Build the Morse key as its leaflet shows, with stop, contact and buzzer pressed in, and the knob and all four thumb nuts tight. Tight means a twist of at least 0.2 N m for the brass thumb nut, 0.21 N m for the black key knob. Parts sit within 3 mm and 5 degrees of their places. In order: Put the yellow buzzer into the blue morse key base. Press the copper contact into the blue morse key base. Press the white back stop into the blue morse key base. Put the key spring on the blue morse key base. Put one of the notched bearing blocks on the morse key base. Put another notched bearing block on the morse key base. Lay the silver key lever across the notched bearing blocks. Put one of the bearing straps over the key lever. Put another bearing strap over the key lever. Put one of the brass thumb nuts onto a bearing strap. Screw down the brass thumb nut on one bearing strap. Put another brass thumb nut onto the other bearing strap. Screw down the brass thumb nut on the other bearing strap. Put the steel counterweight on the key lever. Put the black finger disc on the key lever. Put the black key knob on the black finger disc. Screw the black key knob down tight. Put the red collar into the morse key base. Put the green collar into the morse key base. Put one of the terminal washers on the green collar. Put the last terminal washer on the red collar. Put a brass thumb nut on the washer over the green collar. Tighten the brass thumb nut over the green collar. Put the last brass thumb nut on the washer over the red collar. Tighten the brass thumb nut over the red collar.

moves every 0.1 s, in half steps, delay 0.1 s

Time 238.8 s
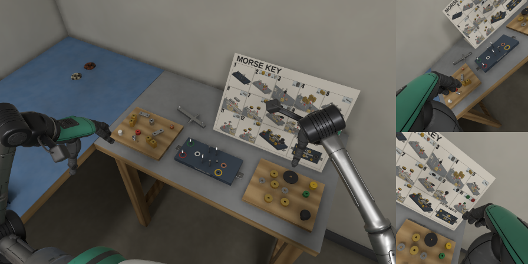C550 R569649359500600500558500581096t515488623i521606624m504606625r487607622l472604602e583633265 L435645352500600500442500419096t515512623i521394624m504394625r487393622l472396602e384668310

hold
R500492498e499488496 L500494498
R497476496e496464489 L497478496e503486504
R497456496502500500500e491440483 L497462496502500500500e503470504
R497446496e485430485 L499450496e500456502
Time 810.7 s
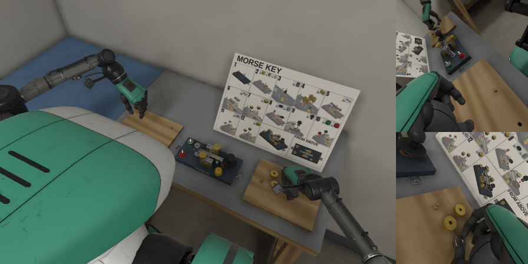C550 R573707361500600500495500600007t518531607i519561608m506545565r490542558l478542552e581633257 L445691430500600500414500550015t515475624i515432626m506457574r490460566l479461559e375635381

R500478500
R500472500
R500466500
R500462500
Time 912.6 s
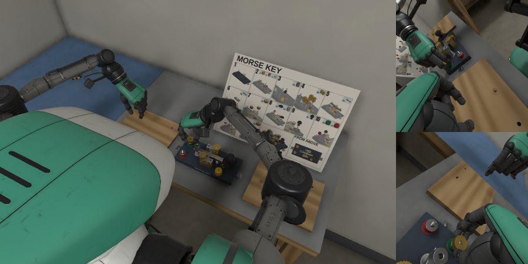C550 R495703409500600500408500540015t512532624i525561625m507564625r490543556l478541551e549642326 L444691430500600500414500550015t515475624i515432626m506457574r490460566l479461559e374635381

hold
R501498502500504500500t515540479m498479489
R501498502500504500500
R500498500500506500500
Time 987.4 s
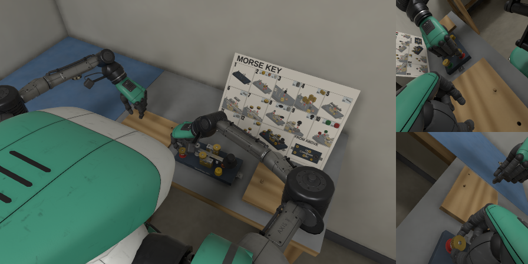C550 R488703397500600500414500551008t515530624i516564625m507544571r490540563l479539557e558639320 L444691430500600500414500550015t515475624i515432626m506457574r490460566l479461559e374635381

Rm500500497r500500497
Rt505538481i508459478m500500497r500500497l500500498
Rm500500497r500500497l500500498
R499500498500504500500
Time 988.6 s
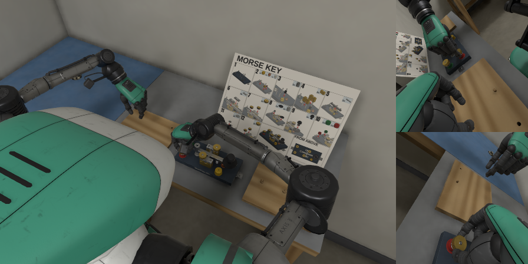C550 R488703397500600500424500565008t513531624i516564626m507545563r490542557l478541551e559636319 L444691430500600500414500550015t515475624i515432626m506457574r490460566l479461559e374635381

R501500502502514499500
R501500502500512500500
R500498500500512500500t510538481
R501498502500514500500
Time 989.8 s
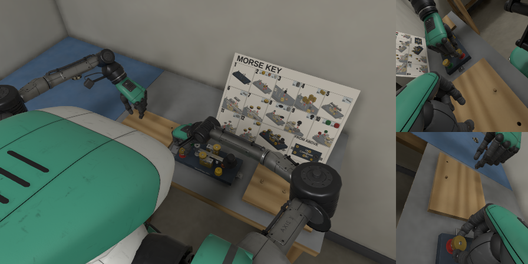C550 R488703397499600500438499579008t512531624i516564626m507545563r490543556l478542550e560633319 L444691430500600500414500550015t515475624i515432626m506457574r490460566l479461559e375634381

R500498500499510498500
R500498500500510500500
R500498500500510500500e501492502
R500498500500510500500
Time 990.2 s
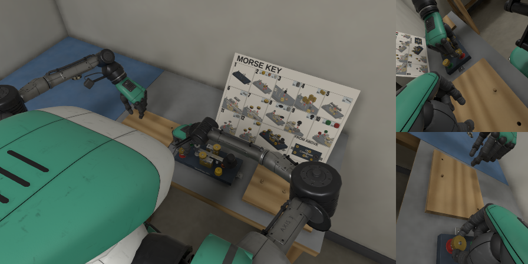C550 R488703397500600500444500583008t513531624i516564626m507545563r490543556l478542550e560632319 L444691430500600500414500550015t515475624i515432626m506457574r490460566l479461559e375635381

R500498500500510500500
R500498500500510500500
R500500500500510500500t513539480i508460479
R500500500500510500500
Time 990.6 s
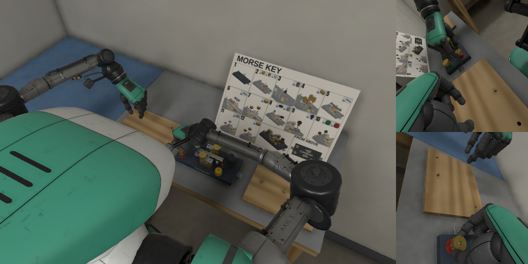C550 R488703397500600500450500586008t513531624i516564626m507545563r490543556l478542550e560632319 L444691430500600500414500550015t515475624i515432626m506457574r490460566l479461559e374635381

R500498500500510500500
R500498500499508498500
R500500500499506498500
hold
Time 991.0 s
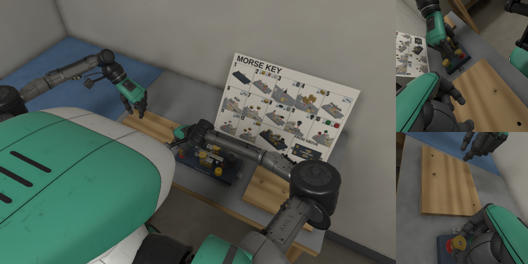C550 R488703397500600500454500589008t515531624i515564625m507545563r490543556l478542550e559632320 L444691430500600500414500550015t515475624i515432626m506457574r490460566l479461559e374635381

R499498498500504500500
R500500500500500500500
hold
Ri509461479
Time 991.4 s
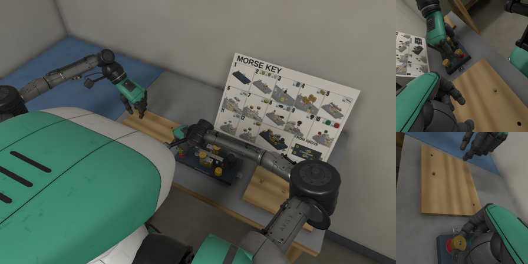C550 R488703397500600500454500589008t515531624i515564625m507545563r490543556l478542550e559632320 L444691430500600500414500550015t515475624i515432626m506457574r490460566l479461559e374635381

hold
hold
R500500500500506500500
R500498500500510500500
R500498500500510500500
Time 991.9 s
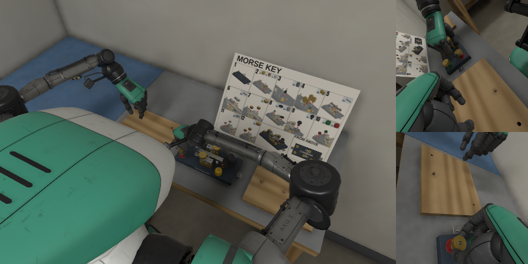C550 R488703397500600500456500590008t515531624i515564625m507545563r490543556l478542550e559632320 L444691430500600500414500550015t515475624i515432626m506457574r490460566l479461559e374635381

R500500500500510500500
R500500500500510500500
R500500500500510500500
R500500500500512500500
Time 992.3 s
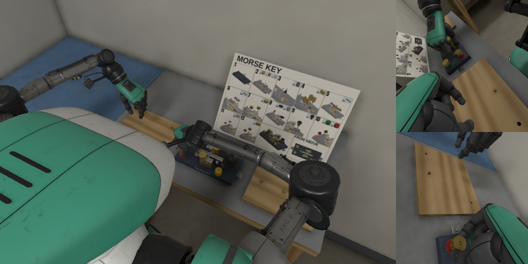C550 R488703397500600500461500592008t515530624i515564625m507545563r490543556l478542550e559632320 L444691430500600500414500550015t515475624i515432626m506457574r490460566l479461559e374635381

R500500500500512500500
R500500500500510500500
R500500500499510498500
R500500500499512498500
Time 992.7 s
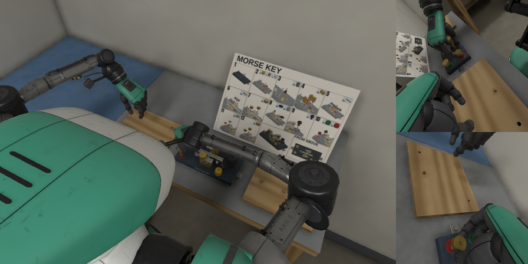C550 R488703397500600500468500595008t514531624i515564625m507545563r490543556l478542550e559633320 L444691430500600500414500550015t515475624i515432626m506457574r490460566l479461559e374635381

R500498500500510500500
R502498499500506500500
R502500499500504500500
hold
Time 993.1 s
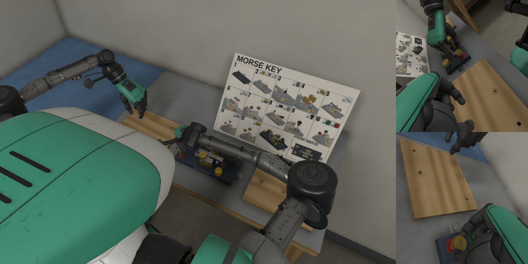C550 R488703397500600500473500596008t514531624i515564625m507545563r490543556l478542550e559633320 L444691430500600500414500550015t515475624i515432626m506457574r490460566l479461559e374635381

Rt513540479i509462480
hold
R500500500500500500500
hold
hold
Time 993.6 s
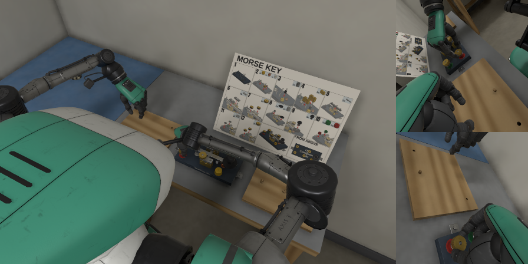C550 R488703397500600500472500596008t515531624i515564625m507545563r490543556l478542550e559633320 L444691430500600500414500550015t515475624i515432626m506457574r490460566l479461559e374635381

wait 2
Rt512536483i508465483
Rt506518495i503483495
Rt500499500i500501500
hold
Rt500499500i499501500
Rt501499500i500501500
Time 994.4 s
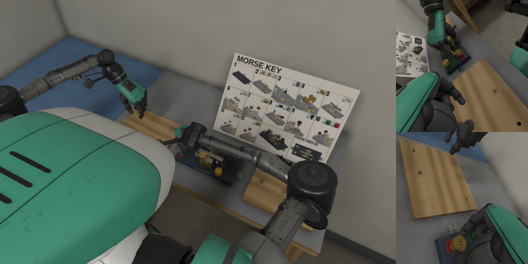C550 R488703397500600500473500596012t514528624i515566626m507545563r490543556l478542550e559633320 L444691430500600500414500550015t515475624i515432626m506457574r490460566l479461559e374635381

Rt501497500i500503500
Rt501492499i500507499m500499505r500500503l500498504
Rt501494500i500506500m500498507r500499504l500499503
Rt501497500i500502500m500498507r500498507l501498505
Rt500501500i500499500m499500506
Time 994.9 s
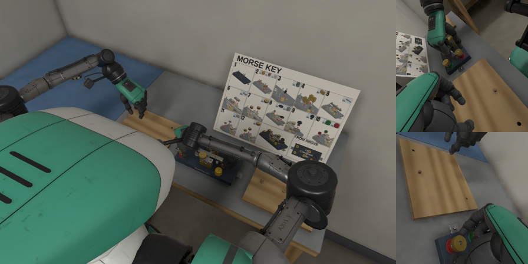C550 R488703397500600500473500596021t515521624i515573626m507543568r490542559l478540553e559633320 L444691430500600500414500550015t515475624i515432626m506457574r490460566l479461559e374635381

Rm499501504r500500503l500500502
Rt500501500i500499500m500500502r500500502l500500502
Rm500500502r500500502
Rl500500502
R500496500m500501501r500499501l500500502
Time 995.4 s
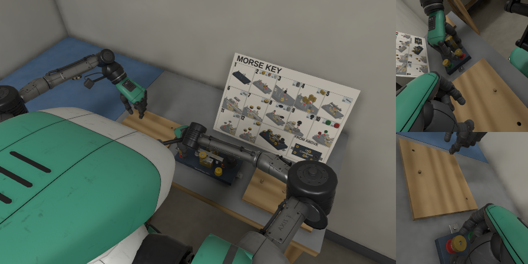C550 R488703397500600500473500596019t515523624i515572626m506543574r490541565l479539558e559633320 L444691430500600500414500550015t515475624i515432626m506457574r490460566l479461559e374635381

R500490500r500499501
R502482499
R500476500
R499466498
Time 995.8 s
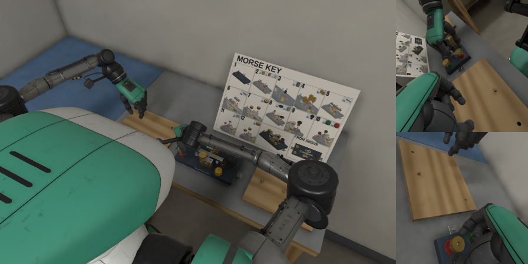C550 R488700397500600500473500596019t515523624i515571626m506544574r490540566l478539559e559632320 L444691430500600500414500550015t515475624i515432626m506457574r490460566l479461559e374635381

R497454499
R501444497
R506438495e509464491
R525446483
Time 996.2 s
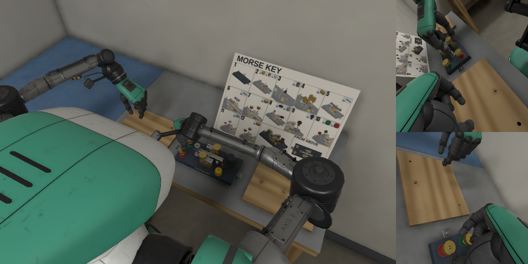C550 R488690397500600500473500596019t515523624i515571626m506544574r490540566l478539559e560626319 L444691430500600500414500550015t515475624i515432626m506457574r490460566l479461559e374635381

R547462469
R567480459
R576496456500502500500
R577504453e544498428
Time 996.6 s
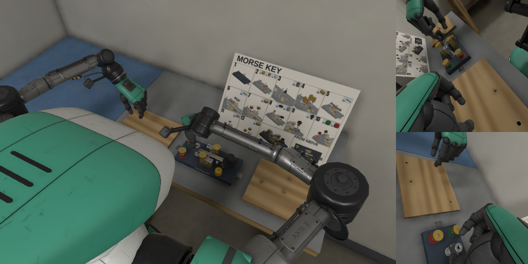C550 R499683390500600500473500596019t515523624i515571626m506544574r490540566l478539559e570624307 L444691430500600500414500550015t515475624i515432626m506457574r490460566l479461559e374635381

R576504452498504501500
R575502453498504501500
R573502454497504499500
R576502454499504498500
